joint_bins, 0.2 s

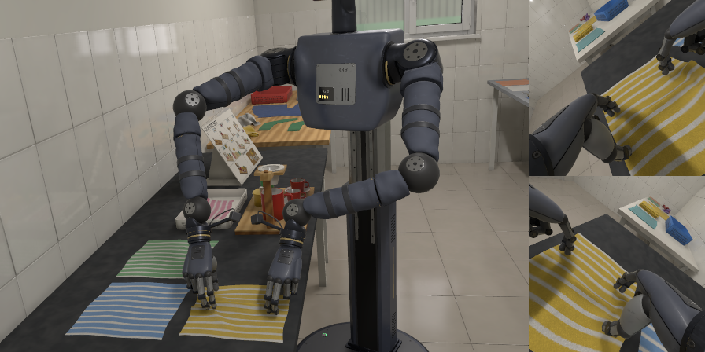R joints 79 22 -139 68 43 -4 75, 592 -133 34, -8 9 -99, 87 49 -3, 65, tips 15 7 125, 24 87 126, 6 87 125, -10 40 66, -22 40 59. L joints 46 16 -88 80 11 -69 101, 527 20 25, 1 -13 -99, -96 -29 3, 65, tips 15 -7 124, 24 -87 125, 6 -87 125, -10 -40 66, -21 -39 59. Torso joints 844. Base. Camera 1423 658 706, -77 -55 -31, -56 83 -8

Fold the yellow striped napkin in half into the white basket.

127 127 128 126 128 129 128 175 128 128 128 128 128 128 128 128 128 128 128 128 128 128 128 128 128 128 128 128 128 128 174 128 128 128 128 128 128 128 128 128 128 128 128 128 128 128 128 128 128 128
